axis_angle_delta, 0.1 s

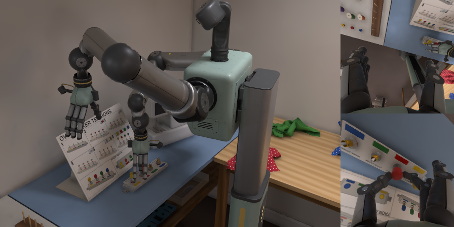R 376 11 72, 0 0 -100, -40 92 0, 21, tips 0 -21 144, 23 82 144, 0 18 146, -23 78 145. L 410 341 429, 0 0 -100, 0 -100 0, 126, tips 0 76 145, 23 -74 147, 0 -74 147, -23 -74 147. Base. Camera -327 1329 1047, 36 -83 -43, -92 -40 2

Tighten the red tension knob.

right position: 0.0 -0.1 0.0; rotation: 0.00 0.00 -1.00 29.0; gripper: 0.6; thumb: 0.0 1.2 -0.4; index: 0.0 0.0 0.0; middle: 0.0 -1.9 -0.8; ring: 0.0 0.1 0.0
left position: 0.0 -0.1 0.0
base: 0.0 0.0 0.0
